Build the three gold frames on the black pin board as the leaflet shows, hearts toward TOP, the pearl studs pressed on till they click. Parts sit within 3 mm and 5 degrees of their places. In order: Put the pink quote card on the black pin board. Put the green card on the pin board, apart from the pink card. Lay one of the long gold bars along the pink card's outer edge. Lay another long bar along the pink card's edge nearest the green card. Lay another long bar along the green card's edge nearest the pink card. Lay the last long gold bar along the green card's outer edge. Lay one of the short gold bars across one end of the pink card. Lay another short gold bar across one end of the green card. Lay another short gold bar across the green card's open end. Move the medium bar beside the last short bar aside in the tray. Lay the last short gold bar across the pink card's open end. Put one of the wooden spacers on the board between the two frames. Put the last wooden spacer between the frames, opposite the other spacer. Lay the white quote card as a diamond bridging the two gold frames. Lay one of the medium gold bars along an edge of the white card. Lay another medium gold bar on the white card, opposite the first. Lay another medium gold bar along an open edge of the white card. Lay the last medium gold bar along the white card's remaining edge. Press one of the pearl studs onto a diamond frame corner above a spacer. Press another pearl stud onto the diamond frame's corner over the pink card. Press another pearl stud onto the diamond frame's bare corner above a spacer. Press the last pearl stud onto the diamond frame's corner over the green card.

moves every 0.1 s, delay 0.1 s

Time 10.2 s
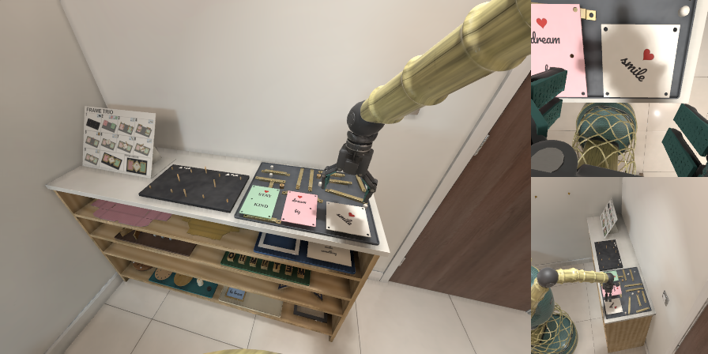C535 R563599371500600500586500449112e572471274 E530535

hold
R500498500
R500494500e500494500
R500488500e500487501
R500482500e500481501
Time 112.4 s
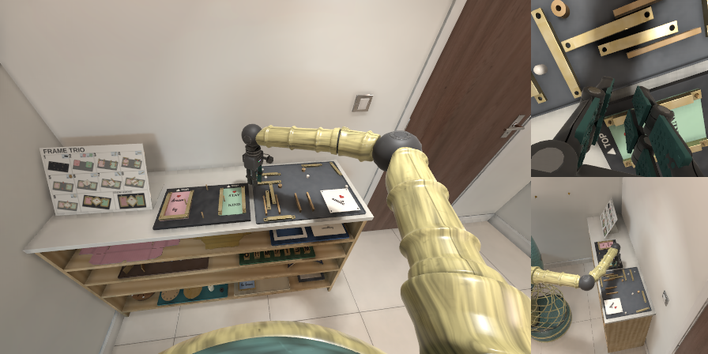C540 R492654428501600500449500414025e592576366 E491540

R549501522500510499500
R550501522500511499500e525502490
R550501522500511499500e525504489
R550501521500510500500e522502490
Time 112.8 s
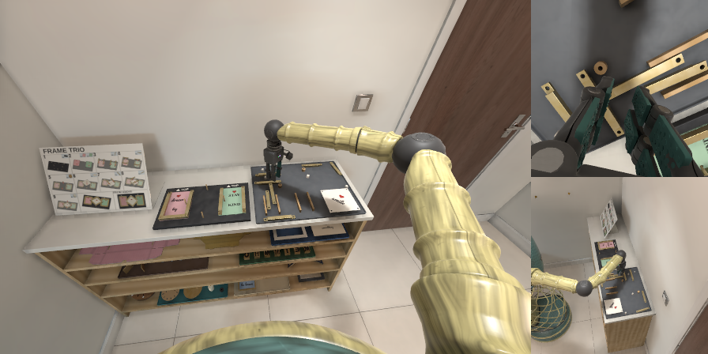C540 R515654438501600500436500424025e604576362 E491540

R549500522501510500500e520500491
R549500522500510499500e516501492
R550500522500510499500e515502493
R550501522500511500500
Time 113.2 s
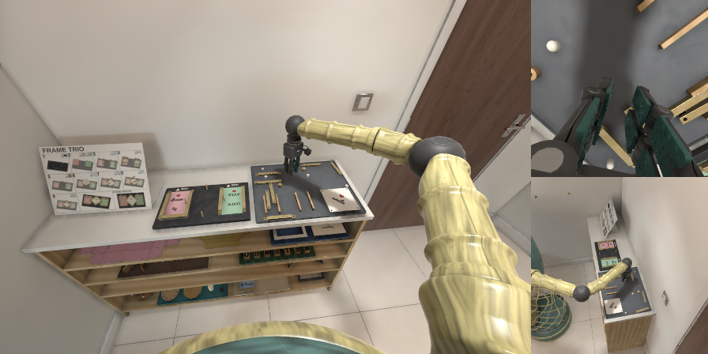C540 R537654448501600500424500434025e612576358 E491540

R549501522501511500500
R550501522501510499500
R549500521500510499500
R549500522500510499500
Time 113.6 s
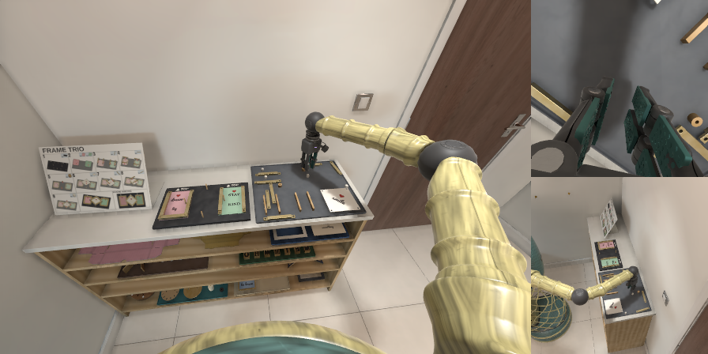C540 R556655456500600500416500446025e618577355 E491540

R549501522501510500500
R549501521501510500500
R549501521501510499500
R545501520500510499500
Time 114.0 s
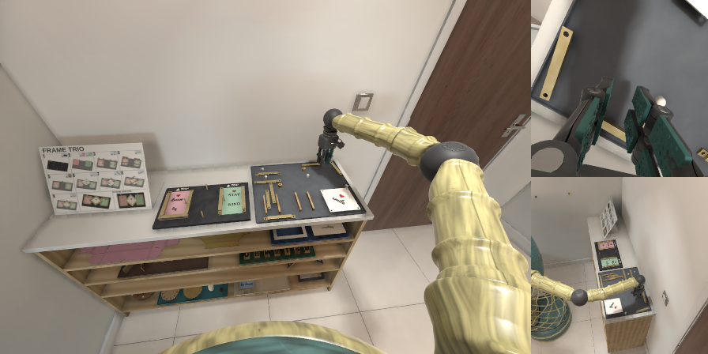C540 R582655467500600499408500461025e618578355 E491540

R540503519500509499500
R531508515501507499500
R520514509501504499500
R508518504501502499500
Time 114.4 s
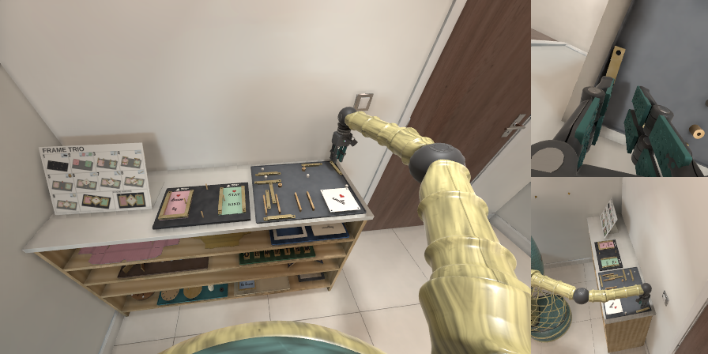C540 R600657475500600499403500474025e613581357 E491540

R501517501
R499511500
hold
hold
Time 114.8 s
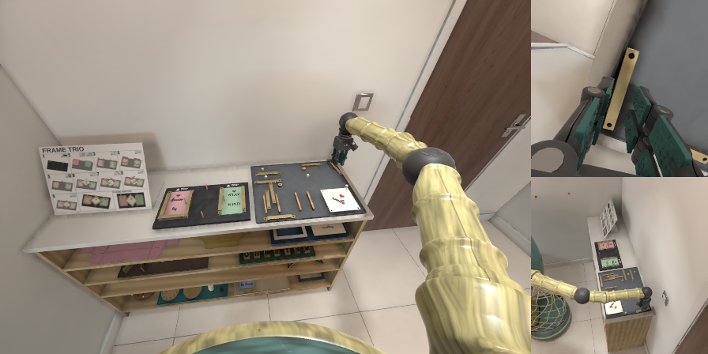C540 R602664476501600499403501476025e611585358 E491540

R499500500
hold
hold
R499499499
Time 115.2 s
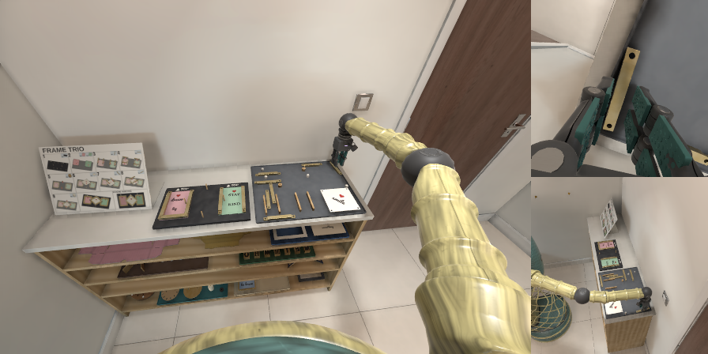C540 R602664476501600500403501476025e611585358 E491540

hold
R499503499
R500508500
R500512500
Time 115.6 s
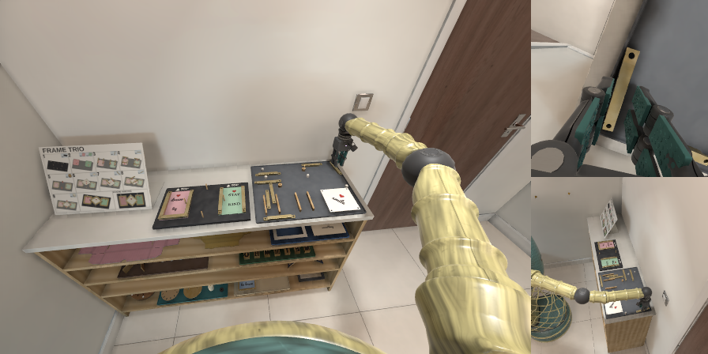C540 R602665476501600500403501476025e611585358 E491540

R499513500
R499511500
R500508500
R500504499
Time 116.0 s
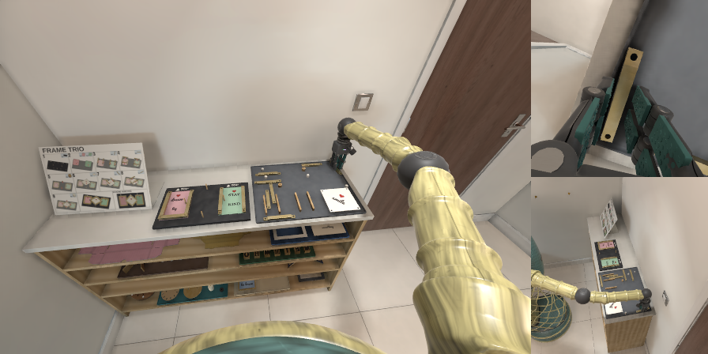C540 R602670476501600499403501476025e609588359 E491540

hold
hold
R499500500500499500475
hold
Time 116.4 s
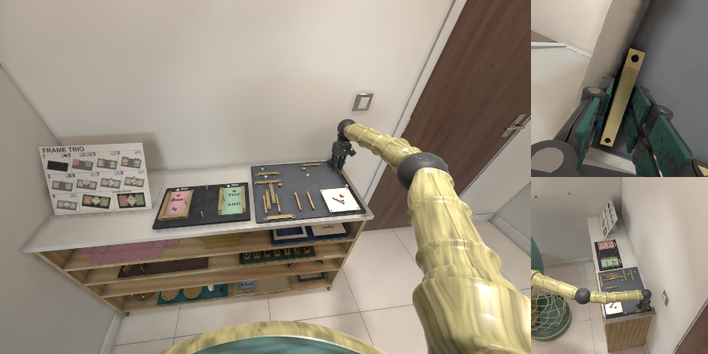C540 R603672476501600500403501476025e609589359 E491540

hold
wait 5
R499499500
hold
hold
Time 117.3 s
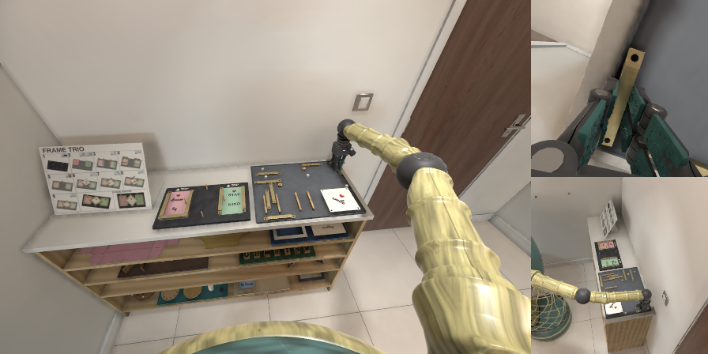C540 R602672476501600500403501475015e609589359 E491540

hold
R499492499
R499484499
R499472499e507490498
R496464499
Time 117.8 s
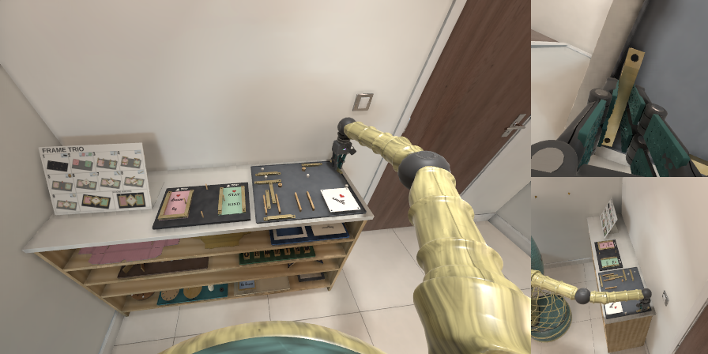C540 R602669476501600500403501475015e610587358 E491540

R489466497500497500500
R479474493499494500500
R466485489499490500500
R455493486499487500500
